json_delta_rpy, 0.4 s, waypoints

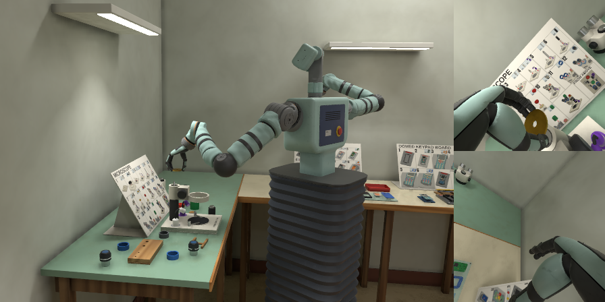R 303 -477 481, 1 0 -100, 100 7 1, 81, tips 13 -10 103, 18 89 104, 3 90 105. L 433 424 252, 0 -1 -100, -81 -59 0, 37, tips 13 -14 104, 20 -63 105, 5 -63 105. Base. Camera -843 1513 631, 66 -73 -17, -74 -67 2

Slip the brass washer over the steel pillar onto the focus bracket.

{"right": {"position": {"x": -0.1, "y": 0.1, "z": 0.1}, "rotation": {"roll": -0.1, "pitch": 0.0, "yaw": 0.0}, "thumb": {"thumb_x": -0.1, "thumb_y": 0.2, "thumb_z": 0.0}, "index": {"index_x": 0.1, "index_y": -0.2, "index_z": 0.1}, "middle": {"middle_x": 0.0, "middle_y": -0.1, "middle_z": 0.1}}, "left": {"position": {"x": -7.3, "y": 26.0, "z": -16.2}, "rotation": {"roll": 0.1, "pitch": 0.2, "yaw": 0.2}, "grip": 0.27, "thumb": {"thumb_x": -0.4, "thumb_y": -6.7, "thumb_z": -0.7}, "index": {"index_x": -0.5, "index_y": 3.5, "index_z": -0.5}, "middle": {"middle_x": 0.0, "middle_y": 3.4, "middle_z": -0.8}}, "base": {"forward": 0.0, "left": -0.2, "turn_left": 0.0}}
